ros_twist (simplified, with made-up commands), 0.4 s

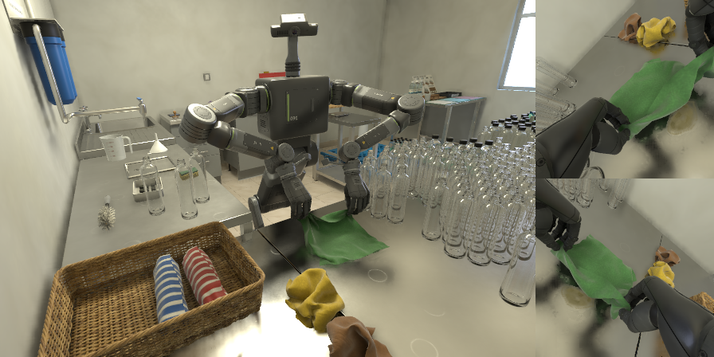R 341 -168 96, -12 4 -99, 99 10 -11, 0, tips 15 47 121, 19 57 126, 4 54 124, -13 50 122, -27 53 109. L 370 28 72, -12 -2 -99, -97 22 11, 0, tips 16 -49 120, 22 -60 126, 4 -56 124, -13 -54 122, -28 -55 109. Base. Camera 1114 -633 604, -85 37 -38, 42 91 -4

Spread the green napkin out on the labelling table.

right_twist: {linear: {x: -0.049, y: 0.002, z: -0.015}, angular: {x: -0.01, y: 0.12, z: 0.01}}
right_gripper: {position: 0.000}
right_thumb: {thumb_x: 0.000, thumb_y: 0.000, thumb_z: 0.000}
right_index: {index_x: 0.000, index_y: 0.000, index_z: 0.000}
right_middle: {middle_x: 0.000, middle_y: 0.000, middle_z: 0.000}
right_ring: {ring_x: 0.000, ring_y: 0.000, ring_z: 0.000}
right_little: {little_x: 0.000, little_y: -0.005, little_z: 0.000}
left_twist: {linear: {x: -0.032, y: -0.002, z: -0.003}, angular: {x: 0.04, y: 0.12, z: 0.00}}
left_gripper: {position: 0.000}
left_thumb: {thumb_x: 0.000, thumb_y: 0.000, thumb_z: 0.000}
left_index: {index_x: 0.000, index_y: 0.000, index_z: 0.000}
left_middle: {middle_x: 0.000, middle_y: 0.000, middle_z: 0.000}
left_ring: {ring_x: 0.000, ring_y: 0.000, ring_z: 0.000}
left_little: {little_x: 0.000, little_y: 0.000, little_z: 0.000}
cmd_vel: {linear: {x: 0.000, y: 0.000}, angular: {z: 0.000}}
